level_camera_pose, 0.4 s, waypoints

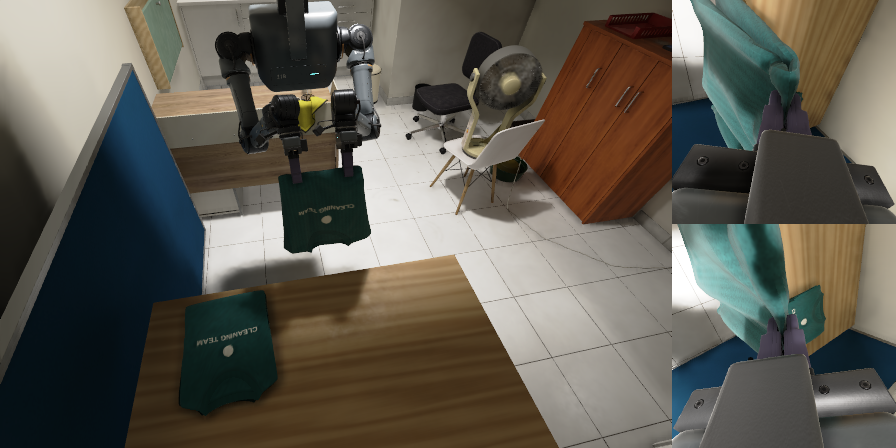R -113 644 759, 14 81 -56, 16 -58 -80, 7. L 43 645 792, 8 82 -57, 16 -57 -80, 8. Base. Camera 1838, 1 75 67, 100 -1 0
R472661440514581444516442420007 L511661448508582443516443420008 B500500500

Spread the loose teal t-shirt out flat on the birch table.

R471661439514581444516442420000 L511661448508582443516443420000 B501500500
